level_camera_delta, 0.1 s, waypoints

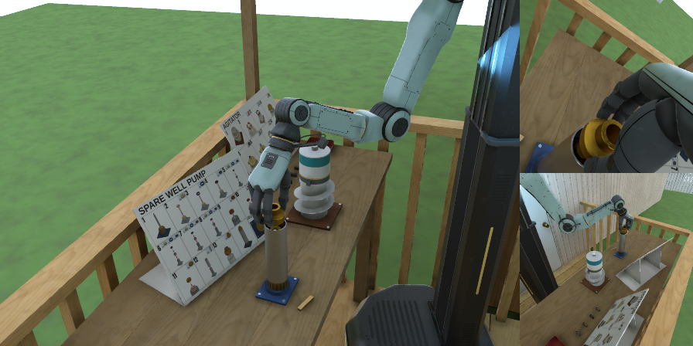R 3 734 1066, 0 100 0, -59 0 -81, 50, tips 20 20 149, 31 88 150, 8 89 150, -13 52 67. Base. Camera 994, -2 50 87, 100 4 0

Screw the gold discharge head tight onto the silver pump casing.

R502502500500500500485t503536491i498481496m499482495r500500500 B500500501
